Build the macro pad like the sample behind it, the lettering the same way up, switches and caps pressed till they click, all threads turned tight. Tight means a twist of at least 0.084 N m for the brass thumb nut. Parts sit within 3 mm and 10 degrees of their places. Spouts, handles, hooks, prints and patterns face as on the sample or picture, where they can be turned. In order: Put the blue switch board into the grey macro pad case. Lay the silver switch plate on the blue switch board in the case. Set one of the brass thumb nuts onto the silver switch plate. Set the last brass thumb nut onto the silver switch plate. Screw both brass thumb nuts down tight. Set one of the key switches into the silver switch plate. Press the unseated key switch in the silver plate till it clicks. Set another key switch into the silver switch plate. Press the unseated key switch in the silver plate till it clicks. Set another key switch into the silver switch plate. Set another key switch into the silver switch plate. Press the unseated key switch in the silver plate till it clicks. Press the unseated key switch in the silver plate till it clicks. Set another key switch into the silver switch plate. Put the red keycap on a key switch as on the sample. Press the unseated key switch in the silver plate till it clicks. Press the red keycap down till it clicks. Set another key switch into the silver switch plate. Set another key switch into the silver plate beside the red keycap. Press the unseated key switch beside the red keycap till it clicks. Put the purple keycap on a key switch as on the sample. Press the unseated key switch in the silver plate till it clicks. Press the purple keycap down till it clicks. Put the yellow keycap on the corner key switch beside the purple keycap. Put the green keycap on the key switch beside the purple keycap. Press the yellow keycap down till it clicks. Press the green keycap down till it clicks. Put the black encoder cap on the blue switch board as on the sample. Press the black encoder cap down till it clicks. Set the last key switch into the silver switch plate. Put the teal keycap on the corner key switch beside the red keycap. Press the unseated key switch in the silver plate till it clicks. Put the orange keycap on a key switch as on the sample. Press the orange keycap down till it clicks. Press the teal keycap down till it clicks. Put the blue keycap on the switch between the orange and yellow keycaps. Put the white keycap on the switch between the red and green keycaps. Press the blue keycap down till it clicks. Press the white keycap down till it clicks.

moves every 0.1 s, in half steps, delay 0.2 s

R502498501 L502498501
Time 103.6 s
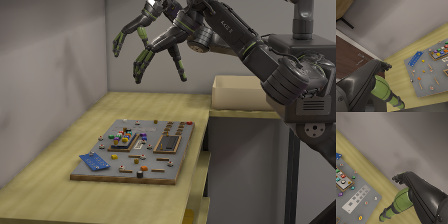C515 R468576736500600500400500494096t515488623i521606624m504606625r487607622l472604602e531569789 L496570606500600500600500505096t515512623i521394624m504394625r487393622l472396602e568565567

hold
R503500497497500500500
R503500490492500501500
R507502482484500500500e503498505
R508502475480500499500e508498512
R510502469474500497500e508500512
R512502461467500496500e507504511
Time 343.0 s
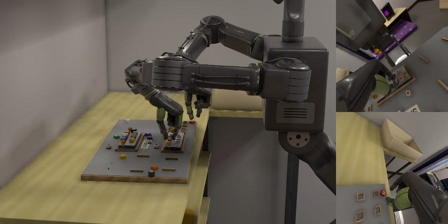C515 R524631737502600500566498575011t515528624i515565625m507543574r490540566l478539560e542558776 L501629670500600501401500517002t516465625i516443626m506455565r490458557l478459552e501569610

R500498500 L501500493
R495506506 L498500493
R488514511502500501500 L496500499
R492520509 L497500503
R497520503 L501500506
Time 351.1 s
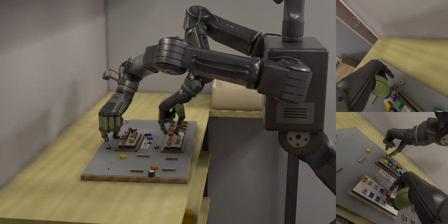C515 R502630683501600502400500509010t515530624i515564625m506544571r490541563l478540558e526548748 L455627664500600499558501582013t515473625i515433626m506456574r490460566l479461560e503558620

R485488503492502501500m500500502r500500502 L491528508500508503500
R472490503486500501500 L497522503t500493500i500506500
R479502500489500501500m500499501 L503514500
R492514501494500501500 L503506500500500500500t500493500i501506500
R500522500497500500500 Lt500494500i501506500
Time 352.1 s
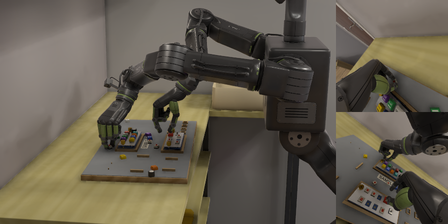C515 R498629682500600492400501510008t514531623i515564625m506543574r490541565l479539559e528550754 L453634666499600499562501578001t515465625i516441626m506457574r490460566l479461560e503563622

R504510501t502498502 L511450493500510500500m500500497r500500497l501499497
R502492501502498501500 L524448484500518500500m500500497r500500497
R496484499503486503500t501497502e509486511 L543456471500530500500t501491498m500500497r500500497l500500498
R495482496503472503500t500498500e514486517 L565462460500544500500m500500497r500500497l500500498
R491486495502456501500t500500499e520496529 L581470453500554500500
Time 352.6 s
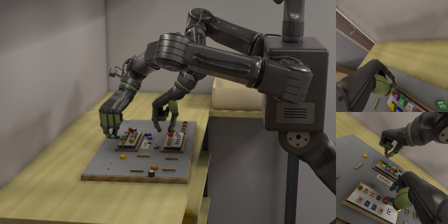C515 R497628683501600493400502508009t516529625i515564625m506543574r490541565l479539559e528550755 L456624664499600499570501572000t515464625i516441626m507456569r490460561l479460555e504555617

R485490496502442501500t499501499e523500535 L589480449498560499500t502491497m500500497r500499498l500499498
R481494497503436503500e521500534 L590490448500562497500
R480496499503436503500e518498525 L589494449500562497500
R481500497502440501500e511496515 L584498453498556499500m500499499r499499499l500499500
R484500497502442501500 L573502459500548500500
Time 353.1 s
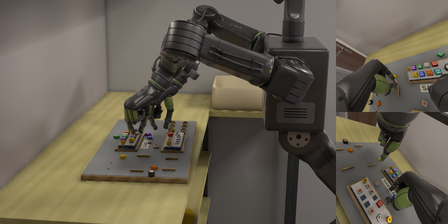C515 R493626682503600497408502460010t515529624i515564625m506543574r490541565l479539559e533548762 L478618650498600499597502526000t515464625i516441626m507456565r491459558l479459552e510545589

R486500498500446503500 L553504471501536498500
R486502498500450503500 L533504483500522497500
R484506500502450504500 L516506493498512499500
R484506500502448504500 L507508498
R487506500500448503500
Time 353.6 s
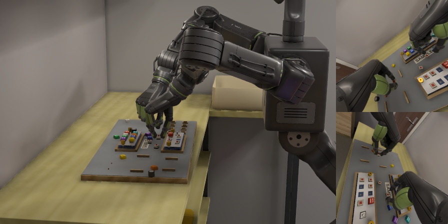C515 R489627681504600499440502420009t515529624i515564625m506543574r490541565l479539559e534549764 L493619642499600499600501491000t515464625i516441626m507455564r490458557l478459552e519546568

R488506498500446503500
R488506498500446503500
R488506498500452503500e478538476
R491506498500464503500
R497506497500476503500
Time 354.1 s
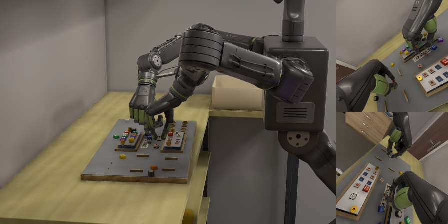C515 R484629681503600500485501401009t515529624i515564625m506543574r490541565l479539559e530565764 L493620642499600499600501490000t515464625i516441626m507455564r490458557l478459552e519547567

R500508500500488503500
R500508500
hold
R502500501500500500500
R502498501
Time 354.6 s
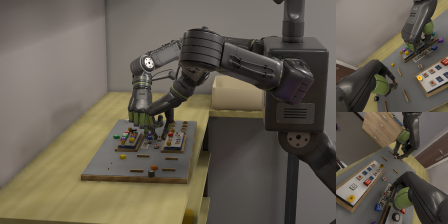C515 R483631680501600501501501400009t515529624i515564625m506543574r490541565l479539559e527569760 L493620642499600499600501490000t515464625i516441626m507455564r490458557l478459552e519547567

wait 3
R503498503 L503498503
hold
hold
R502498501
hold
L502498501
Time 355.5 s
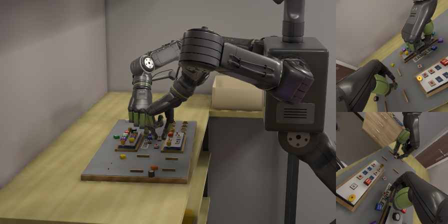C515 R483631681501600501501501400009t515529624i515564625m506543574r490541565l479539559e527569761 L493620642499600499600501490000t515464625i516441626m507455564r490458557l478459552e519547568

R507502501
R517512498500502500500
R520518498
R511520499
R504518501
R502512501
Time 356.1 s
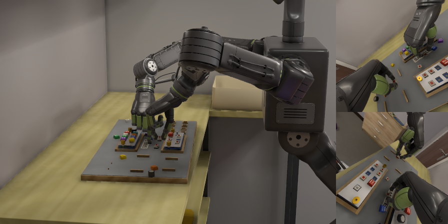C515 R486634681501600501500501400009t515529624i515564625m506543574r490541565l479539559e528570762 L493620642499600499600501490000t515464625i516441626m507455564r490458557l478459552e519547568

R502506501t500505500i500495500
hold
Rt500505500i500495500
Rt500505500i501495500
Rt500501500i500499500
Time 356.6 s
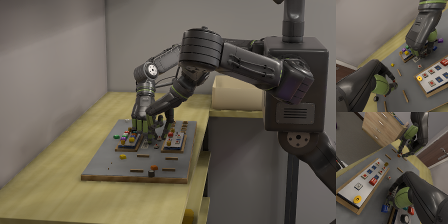C515 R486637681501600501500501400004t515533625i516560626m506543574r490541565l479539559e528572762 L493620642499600499600501490000t515464625i516441626m507455564r490458557l478459552e519547568

Rt501505498i501495498m500500499l500500499
Rt501507497i501493497m500500497r500500497l500500497
Rl501500497
Rt500508498i501493498m500500497r500500497
Rm500500497r500500497l501501497
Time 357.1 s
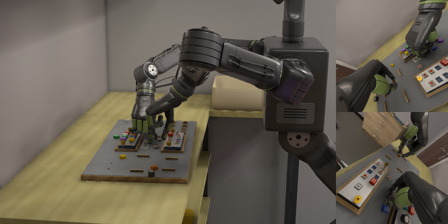C515 R486637681501600501500501400001t515535624i516558625m506543572r490541564l479539558e528572762 L493620642499600499600501490000t515464625i516441626m507455564r490458557l478459552e519547568

R500490500m500500497
R502480501
R506472499500494500500t501507498m500500497r500501497l500501498
R510472498500482500500e493488489
R514472496500464500500
